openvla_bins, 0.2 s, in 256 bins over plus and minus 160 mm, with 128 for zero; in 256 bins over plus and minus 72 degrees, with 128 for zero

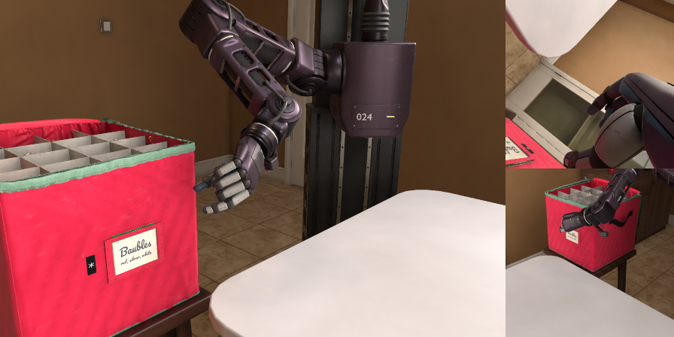R -74 45 696, -89 46 -8, 32 48 -82, 31, tips 13 9 104, 13 69 105, 5 37 62, -9 34 55, -18 33 50. Camera 1110, 0 -96 -28

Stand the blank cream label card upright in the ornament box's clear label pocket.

133 127 129 128 128 128 100 128 128 128 128 128 128 128 128 128 128 128 128 128 128 128
